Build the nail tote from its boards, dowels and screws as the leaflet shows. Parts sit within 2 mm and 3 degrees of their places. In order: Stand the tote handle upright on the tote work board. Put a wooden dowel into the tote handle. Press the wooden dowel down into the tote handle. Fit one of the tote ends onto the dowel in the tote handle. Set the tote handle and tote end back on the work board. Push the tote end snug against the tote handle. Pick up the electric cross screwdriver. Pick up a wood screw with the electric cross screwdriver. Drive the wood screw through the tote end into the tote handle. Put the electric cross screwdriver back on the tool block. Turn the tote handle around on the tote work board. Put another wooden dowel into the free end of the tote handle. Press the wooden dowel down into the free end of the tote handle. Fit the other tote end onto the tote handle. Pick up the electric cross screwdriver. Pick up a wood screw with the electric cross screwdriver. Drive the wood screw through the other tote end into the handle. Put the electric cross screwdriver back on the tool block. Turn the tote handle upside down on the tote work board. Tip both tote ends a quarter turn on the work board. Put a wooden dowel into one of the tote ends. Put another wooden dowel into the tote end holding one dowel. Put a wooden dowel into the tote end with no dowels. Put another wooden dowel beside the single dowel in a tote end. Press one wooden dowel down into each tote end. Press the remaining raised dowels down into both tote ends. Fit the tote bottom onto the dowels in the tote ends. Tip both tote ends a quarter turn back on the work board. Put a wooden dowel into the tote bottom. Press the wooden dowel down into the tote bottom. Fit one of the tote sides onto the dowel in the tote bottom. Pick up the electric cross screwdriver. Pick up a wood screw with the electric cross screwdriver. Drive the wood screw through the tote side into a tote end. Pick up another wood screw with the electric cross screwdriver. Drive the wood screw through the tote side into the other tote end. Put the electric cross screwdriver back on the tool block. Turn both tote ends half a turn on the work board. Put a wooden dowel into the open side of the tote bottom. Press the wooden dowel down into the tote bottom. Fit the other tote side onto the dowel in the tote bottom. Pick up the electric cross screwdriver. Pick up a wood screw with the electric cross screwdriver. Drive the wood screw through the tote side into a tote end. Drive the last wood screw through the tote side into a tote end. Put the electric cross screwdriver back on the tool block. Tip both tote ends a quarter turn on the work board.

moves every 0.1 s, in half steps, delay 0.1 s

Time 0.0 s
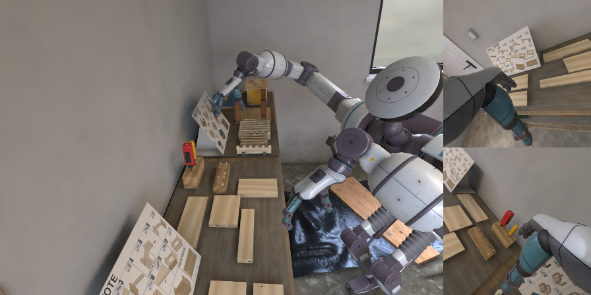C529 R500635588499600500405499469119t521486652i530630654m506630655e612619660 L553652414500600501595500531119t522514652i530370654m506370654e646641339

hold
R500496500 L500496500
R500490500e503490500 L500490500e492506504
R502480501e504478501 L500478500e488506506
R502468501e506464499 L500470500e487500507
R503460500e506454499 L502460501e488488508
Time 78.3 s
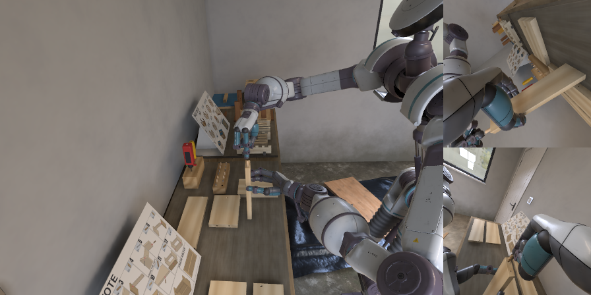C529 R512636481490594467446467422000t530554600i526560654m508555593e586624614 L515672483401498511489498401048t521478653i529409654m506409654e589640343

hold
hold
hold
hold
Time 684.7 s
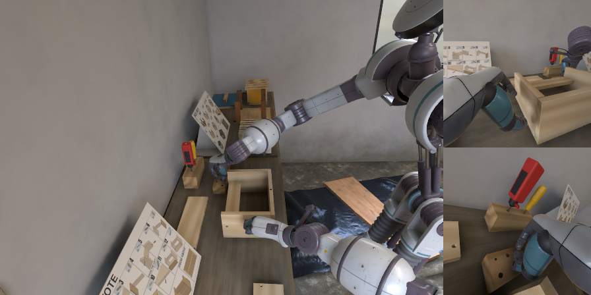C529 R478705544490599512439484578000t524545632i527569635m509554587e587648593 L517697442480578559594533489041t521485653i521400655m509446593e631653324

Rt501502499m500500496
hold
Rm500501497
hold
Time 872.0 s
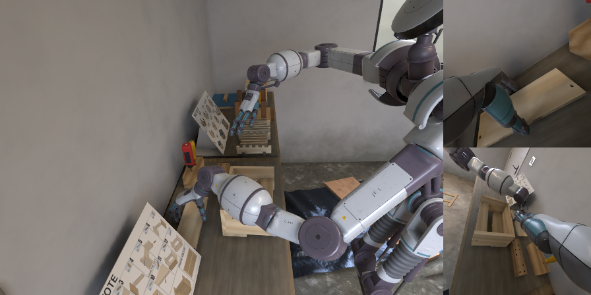C529 R523646558500600500437500422035t573628592i538678619m506689626e632591641 L450708479500600500599500489101t521501655i529381655m506379654e559659395

L500508500
hold
hold
hold
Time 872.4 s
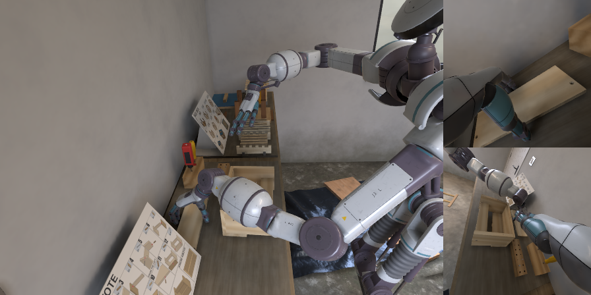C529 R523646558500600500437500422035t573628592i538678619m506689626e632591641 L450710479500600500599500489109t521507653i529378655m506377655e560659395

hold
L500502500
hold
L500504500
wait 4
Lt500497500i500503500m500503500
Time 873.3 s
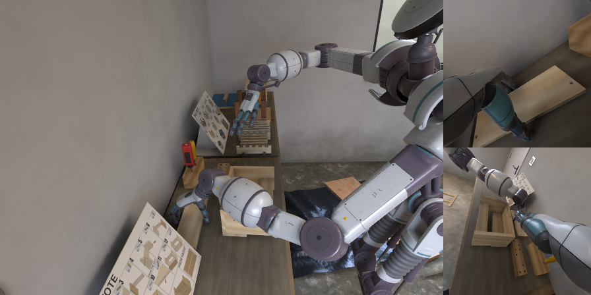C529 R523646558500600500437500422035t573628592i538678619m506689626e632591641 L450711479499600500599501489109t521507653i529378655m506377654e560660395

Lt500495500i500505500m500505500
hold
Lt500496500i500504500m500505500
Lt500496500i500504500m500506500
Lt500496500i500505500
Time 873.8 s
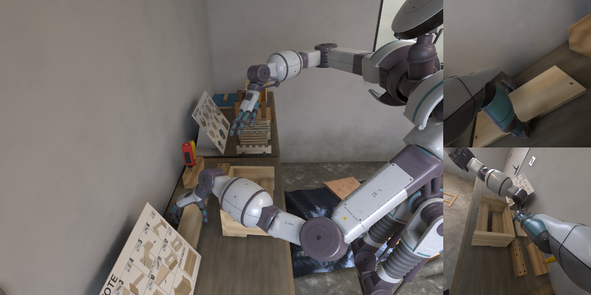C529 R523646558500600500437500422035t573628592i538678619m506689626e632591641 L450711479499600500599501489100t522502653i529383655m506380654e560660395

Lt500495500i500505500m500506501
Lt500495500i500499500m500506501
Lt499500500
Lt500501500m500505500
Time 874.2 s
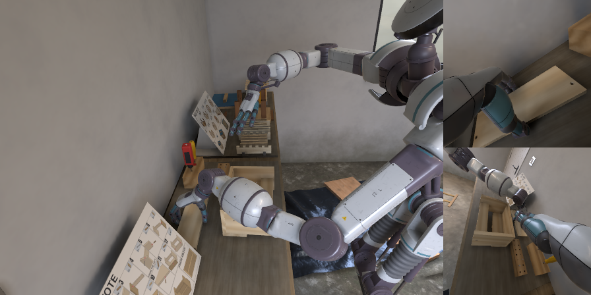C529 R523646558500600500437500422035t573628592i538678619m506689626e632591641 L450711479499600500599500489093t522499653i529386655m506384654e560660395

Lt500494501i500504501m500501500
Lt501481501i500512501m500505500
Lt501469499i500519500m500509499
Lt501467498i500521500m500512499
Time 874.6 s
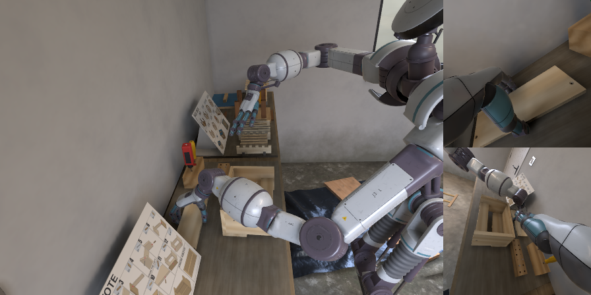C529 R523646558500600500437500422035t573628592i538678619m506689626e632591641 L450710479500600500599500489090t521496654i530386655m506385654e560660395

hold
Li500521500
Lt502468498
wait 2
Rt504498501i499498503
Rt522477514i497488513m500492508
Rt525442537i495477522m499478518
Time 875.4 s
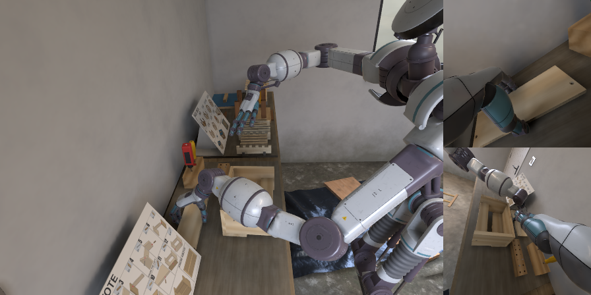C529 R523646558500600500437500422036t575627593i537677620m506689626e632591641 L450711479500600500599500489089t521496654i530387655m506386654e560660395

Rt500408554i494466526m499461525
Rt448390550i495467521m499452520
Rt427411528i497476513m500464511
Rt446446507i498485507m500479504
